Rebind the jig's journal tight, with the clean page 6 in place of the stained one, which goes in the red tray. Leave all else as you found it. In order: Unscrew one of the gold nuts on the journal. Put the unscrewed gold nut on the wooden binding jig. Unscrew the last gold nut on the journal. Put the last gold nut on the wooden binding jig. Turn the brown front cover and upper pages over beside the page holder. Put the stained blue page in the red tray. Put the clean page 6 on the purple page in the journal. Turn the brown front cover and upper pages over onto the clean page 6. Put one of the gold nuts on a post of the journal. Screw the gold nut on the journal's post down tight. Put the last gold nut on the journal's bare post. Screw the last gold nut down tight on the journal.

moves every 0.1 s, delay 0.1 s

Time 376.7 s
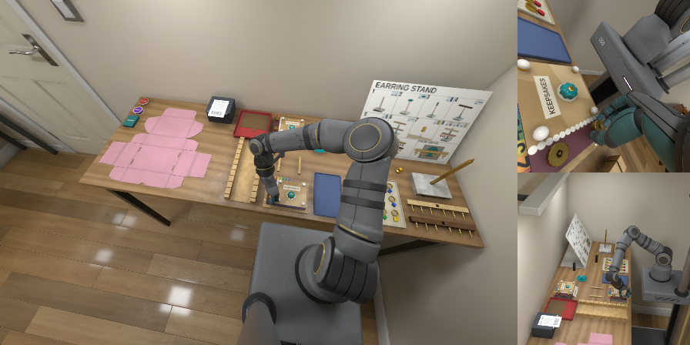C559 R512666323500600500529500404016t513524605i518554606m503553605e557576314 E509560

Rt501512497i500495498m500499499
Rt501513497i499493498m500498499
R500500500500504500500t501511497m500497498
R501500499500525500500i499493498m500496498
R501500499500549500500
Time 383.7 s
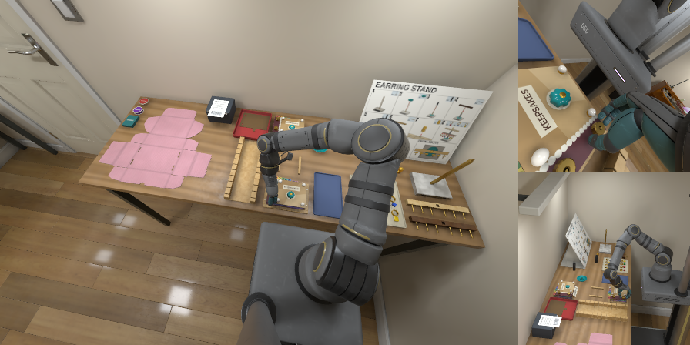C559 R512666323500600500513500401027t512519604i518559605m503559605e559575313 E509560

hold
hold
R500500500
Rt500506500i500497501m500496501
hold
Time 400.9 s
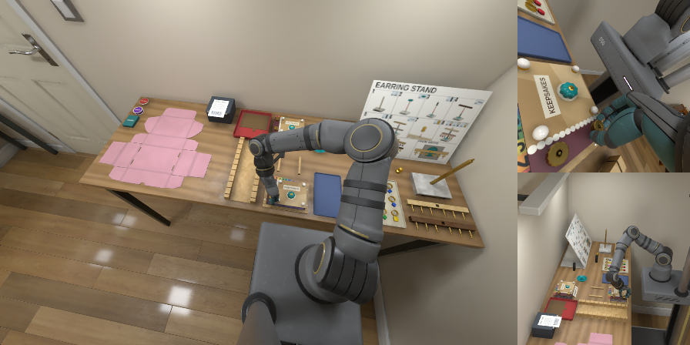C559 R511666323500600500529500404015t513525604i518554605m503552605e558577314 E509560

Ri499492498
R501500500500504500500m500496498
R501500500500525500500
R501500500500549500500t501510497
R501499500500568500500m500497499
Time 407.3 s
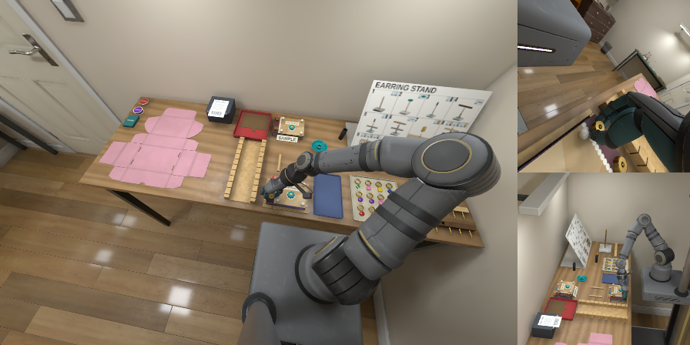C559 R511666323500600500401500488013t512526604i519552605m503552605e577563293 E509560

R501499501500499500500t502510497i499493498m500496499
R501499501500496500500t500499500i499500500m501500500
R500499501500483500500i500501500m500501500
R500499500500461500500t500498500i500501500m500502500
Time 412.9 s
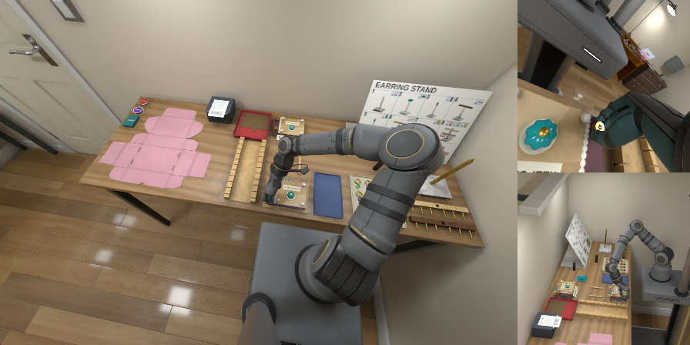C559 R511666323500600500441500419013t513525604i518551606m504551605e571572306 E509560

R500499501500478500500t500499500i500501500m500501500
R500500500500463500500t500498500i500501500m500501500
R500500500500453500500t500498500i500501500m500502500
R500500500500452500500t499498500i500502500m500503500
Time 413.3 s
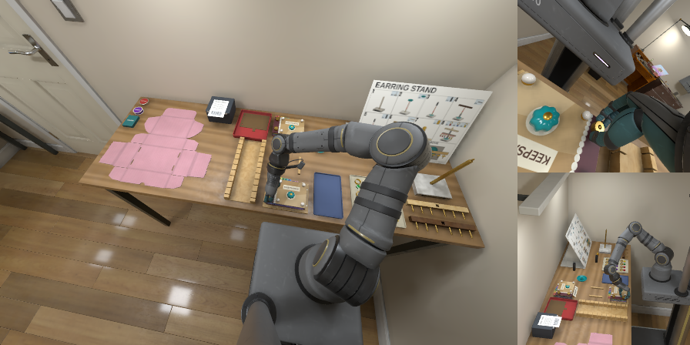C559 R511666323500600500472500404018t513523605i518554606m504553605e566575310 E509560

R501499500500466500500t500495500i500506500m500506500
R501499500500482500500i500505499
R501499500t500498500
hold
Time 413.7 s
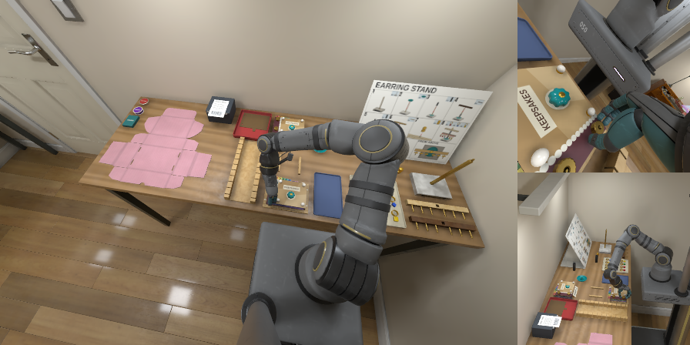C559 R511666323500600500503500400027t513519605i518559605m504559605e562576313 E509560

hold
Rt500504500i500498500m500498500
Rt500506500i500496500m500496500
Rt500506500m500496500
Rt500505500i500496500m500495500
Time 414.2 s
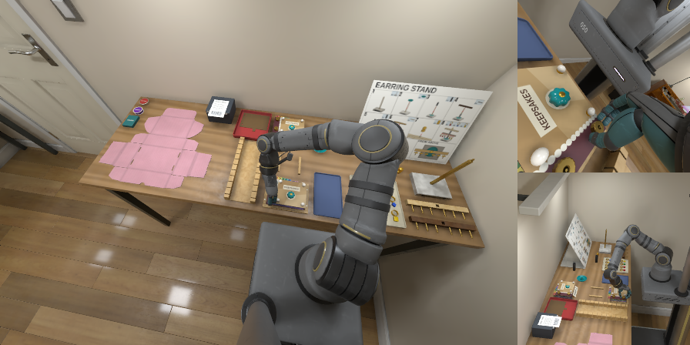C559 R511666323500600500502500400021t513523605i518557605m504557605e562576313 E509560

Rt500499500i500496500m500495500
Ri500496500m500495500
Ri500498500m500495500
Rt500507498i500498499m500499499
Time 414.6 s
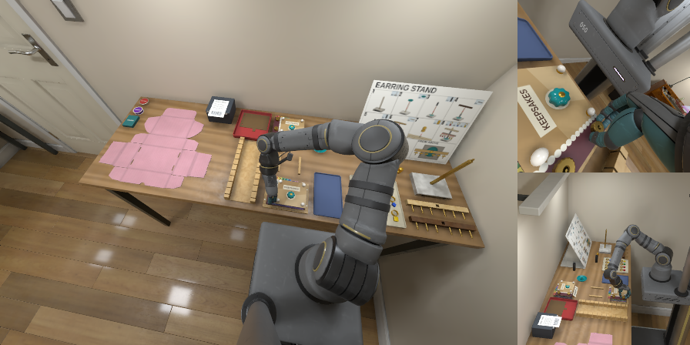C559 R511666323500600500502500400017t513522605i518553605m504551606e562576313 E509560

Rt501515496i499494498m500498498
Rt502521493i499489496m500495497
R501500500500501500500t502520493i499488496m500494497
R500499499500506500500t502513496i500492497m500496498
R500499499500513500500
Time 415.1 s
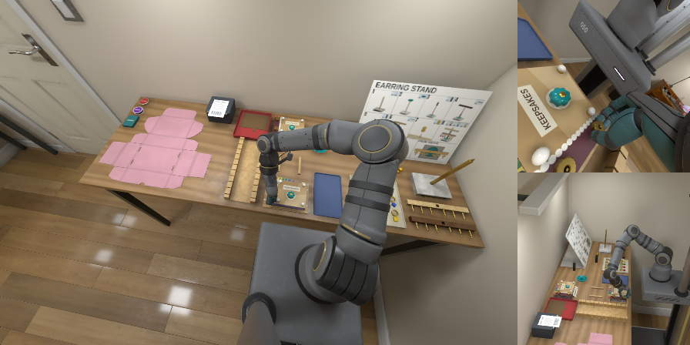C559 R511666323500600500502500400013t512526604i518552605m503551605e562576313 E509560

R500499500500518500500
R501500500500520500500
R501499500500520500500t503515495i499491497m501495498
R501499500500520501500t504517495i499490497m501494498
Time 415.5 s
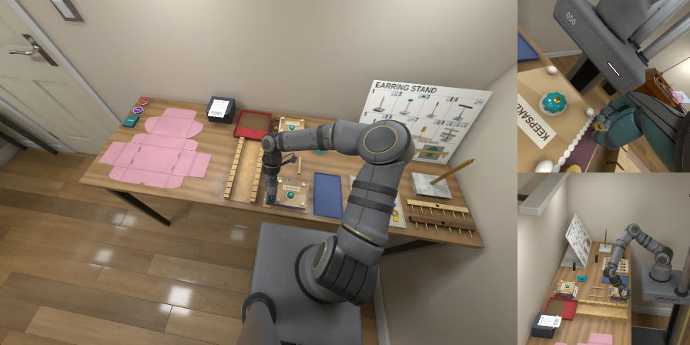C559 R511666323500600500485500401013t511526604i519552605m503552605e564575312 E509560

R500499500500520501500t504519493i499489496m501493497
R500500500500520500500
R500500500500516500500t506519493
R500499500500512500500t507518494
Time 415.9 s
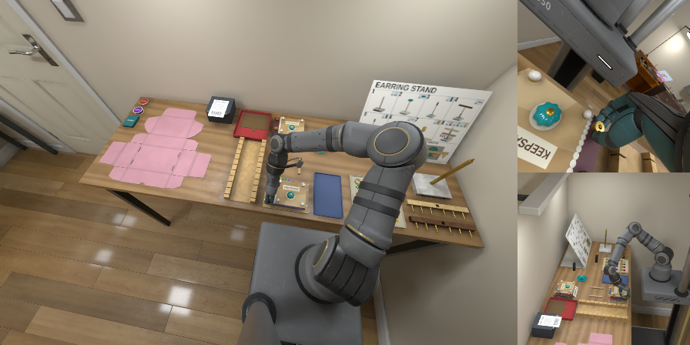C559 R511666323500600500460500409013t509526604i519551604m504552605e568573308 E509560

R500499500500509500500
R500499500500507500500t509518493
R501499500500507500500
R501499500500507500500
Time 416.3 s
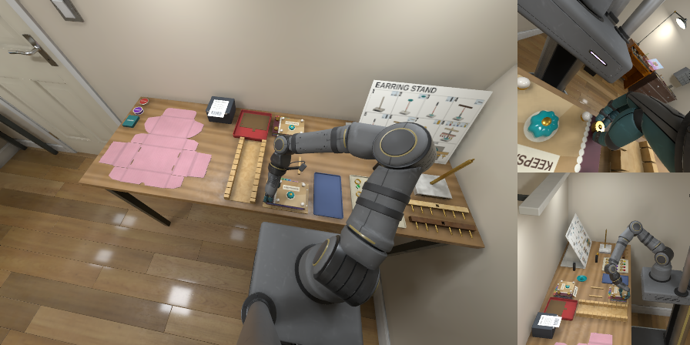C559 R511666323500600500451500413013t509526604i519551604m504552605e569573307 E509560

R501499500500507500500
R500499500500507500500t510519494
R500499500500507500500
R500499500500507500500
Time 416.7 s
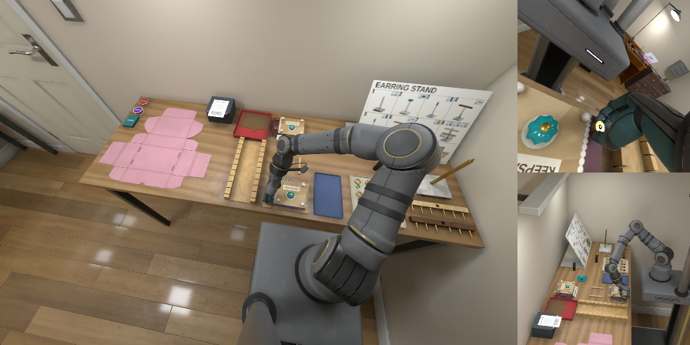C559 R511666323500600500444500417013t510526604i519551604m504552605e571572306 E509560

R501499500500507500500
R500500500500498500500
Rt510519493i498489496
hold
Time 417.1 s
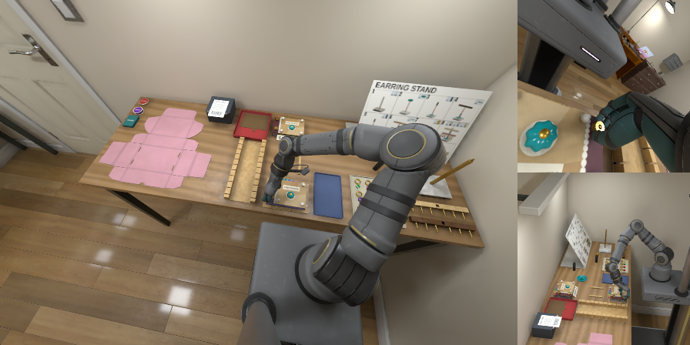C559 R511666323500600500441500419013t511526604i519551604m504552605e571572306 E509560

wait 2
R501499500t505511497i499494498m500496499
Rt500501500i500499500m500499500
Rt500499500i500501500m500501500
Rt500499500i500502500m500501500
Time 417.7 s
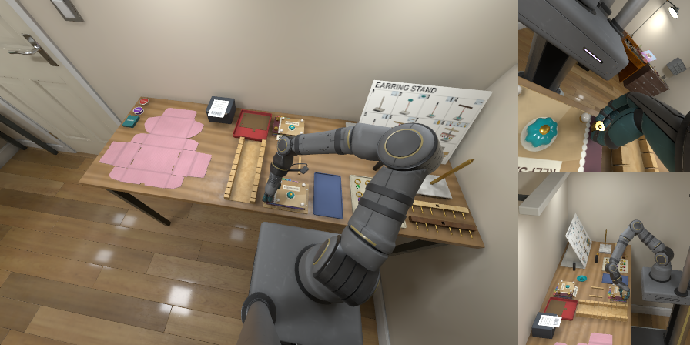C559 R511666323500600500443500418016t511524605i519553605m504554605e571572306 E509560

Rt501498500i500502500m500502500
Rt501498500i500503500m500503500
Rt501494500i500505500m500506500
Rt501495500i499505500m500504500
Rt501497500
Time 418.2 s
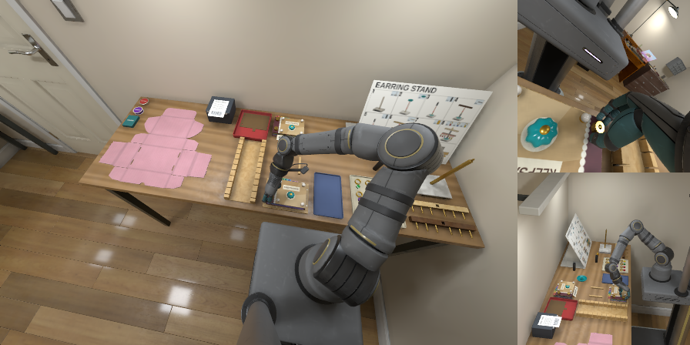C559 R511666323500600500442500418026t512520605i519558605m504559605e571572306 E509560

R500498500t501498500i499503501m500502500
R500492500t500493500i499508501m500508500
R500484499t500487500i500513500m500513500
R501474499t500483500i500516500m500517500
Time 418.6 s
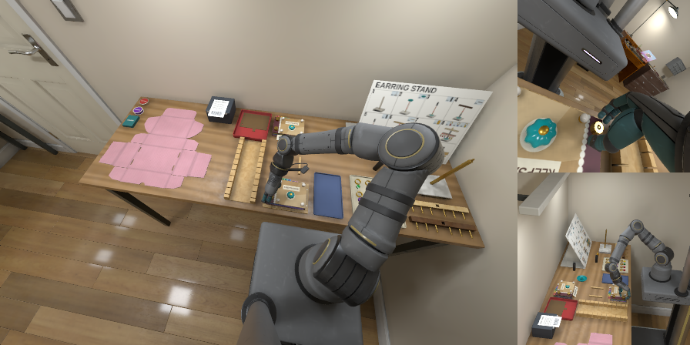C559 R511665323500600500442500418035t513516605i518564606m504564605e571571306 E509560

R501467499t500484500i500515500m500515500
R501462501t500490500
R501460500
R500459500
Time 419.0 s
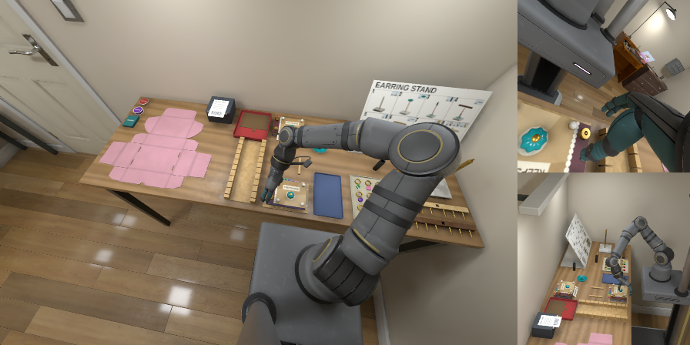C559 R511652323500600500442500418069t512498605i518581606m504580605e571564299 E509560

R501460500
R500467500
R501475500
hold
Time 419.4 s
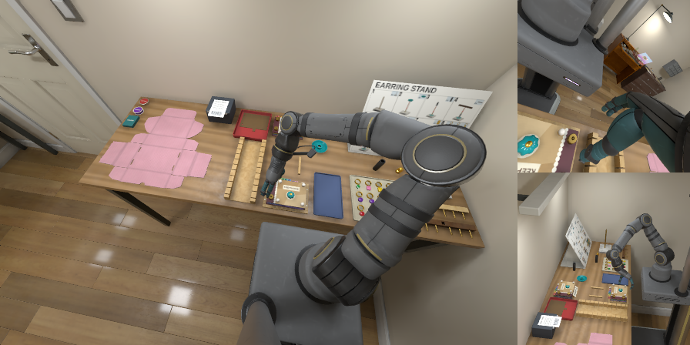C559 R511640323500600500442500418070t512498605i518581606m504581605e570559293 E509560

R501494500
hold
hold
hold
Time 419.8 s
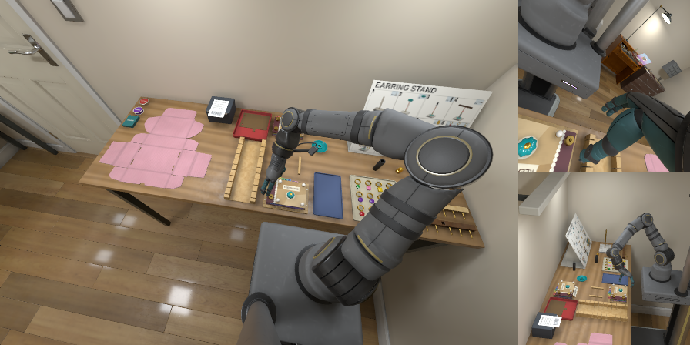C559 R511639323500600500442500418070t512498605i518581606m504581605e570559293 E509560

hold
hold
hold
hold
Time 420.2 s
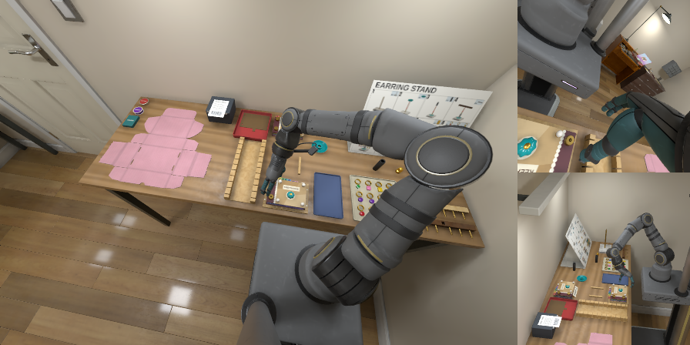C559 R511639323500600500442500418070t512498605i518581606m504581605e570559293 E509560

hold
hold
hold
hold
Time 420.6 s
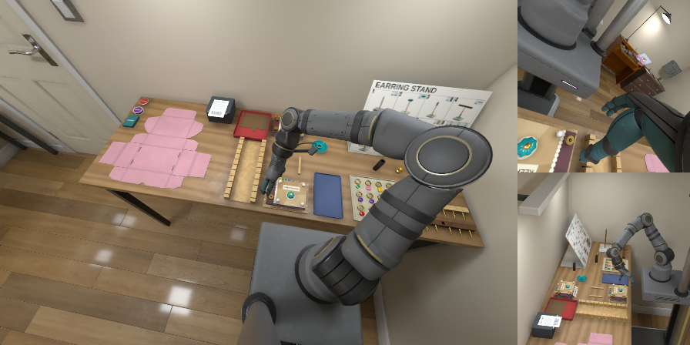C559 R511639323500600500442500418070t512498605i518581606m504581605e570559293 E509560

done
